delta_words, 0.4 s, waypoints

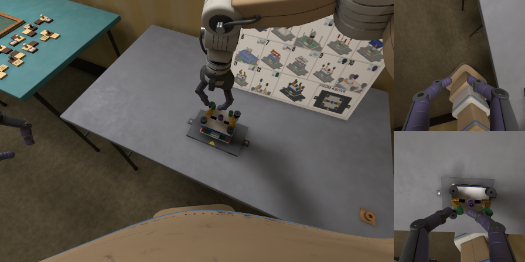R 53 465 363, 0 100 0, 91 0 -42, 26, tips 0 -22 146, 0 21 146. L -419 400 186, 0 100 0, 67 0 74, 29, tips 0 23 146, 0 -22 146. Base. Head -5 60. Camera 619, 0 87 50, 100 0 0

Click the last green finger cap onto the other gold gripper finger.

R left 11 away 4 tipaway 0 close 1t500500500i500500500 L right 0 open 1t500500500i500500500
